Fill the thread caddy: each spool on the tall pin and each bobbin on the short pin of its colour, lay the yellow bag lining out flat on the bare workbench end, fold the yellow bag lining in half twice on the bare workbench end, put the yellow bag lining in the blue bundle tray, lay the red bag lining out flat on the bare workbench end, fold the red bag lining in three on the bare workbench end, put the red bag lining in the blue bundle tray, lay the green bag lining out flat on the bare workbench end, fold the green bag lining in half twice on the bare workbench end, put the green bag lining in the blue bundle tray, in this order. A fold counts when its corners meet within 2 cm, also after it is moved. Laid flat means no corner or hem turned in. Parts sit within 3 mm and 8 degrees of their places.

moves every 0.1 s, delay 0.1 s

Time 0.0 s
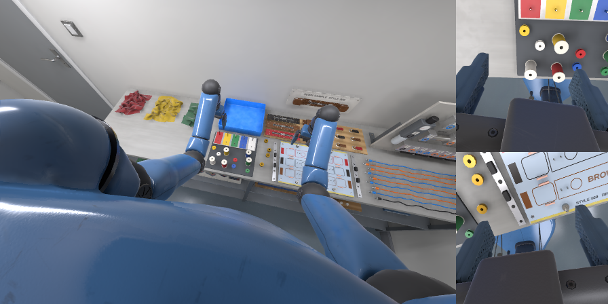C562 R596676353500600500593500463094e572635279 L483673387500600500593500463094e465639313

hold
B501503501
B504511503
B508521506
B512532509
R495500504 L495503504 B515541512
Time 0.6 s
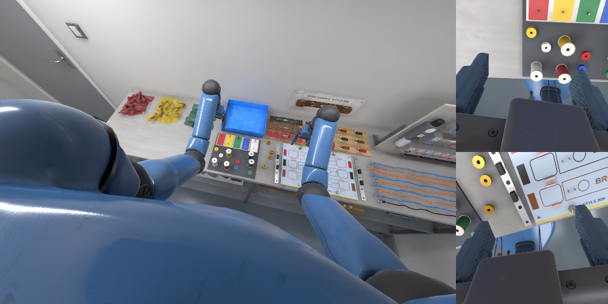C562 R596676353499600500593501463094e572635279 L482672388499600501593501463094e466640314

B518549514
B520554516
B521558517
B522560518
B522560518
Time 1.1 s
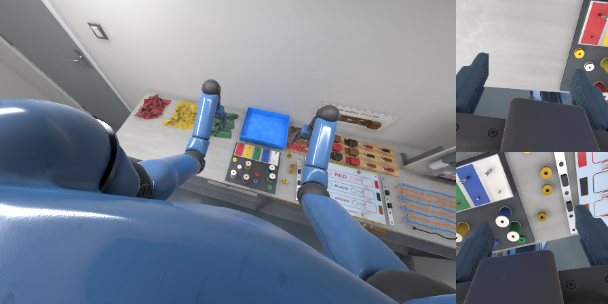C562 R596676353500600500593500463094e575635276 L483673387500600500593500463094e468640311

B521559517
B520556517
B519551515
B517544513
B513536511
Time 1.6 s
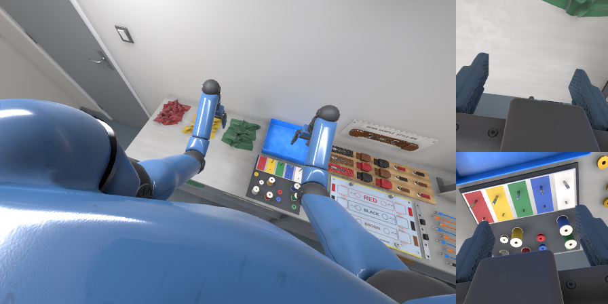C562 R597676352500600500593500463094e573635278 L484673387500600500593499463094e467639312

B510526508
B506516505
B503506502
hold
hold
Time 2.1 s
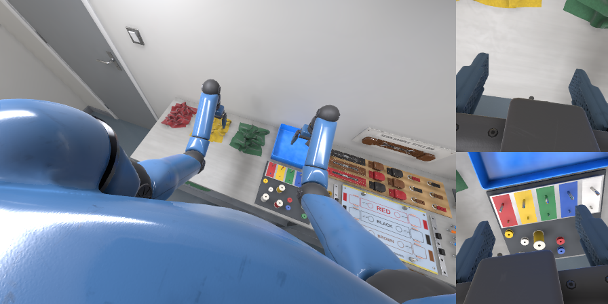C562 R597676353500600500593500463094e572635279 L483673387500600500593500463094e466639313

hold
hold
hold
R494506492500500500462 L505500499501500499500 B500500500
R490514481 L514499496502500499500
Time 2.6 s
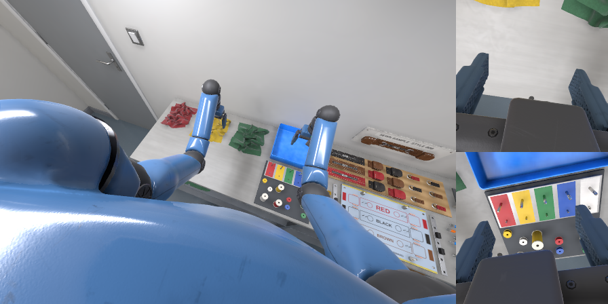C562 R596677351500600500593500463094e572636277 L485673387501600501593500463094e466640312

R486523470 L523497493504500499500
R483528463 L529496491505500499500
R481530460 L531497491505500498500
R479531461 L530498493505500498500
R478531462 L529499493504500498500
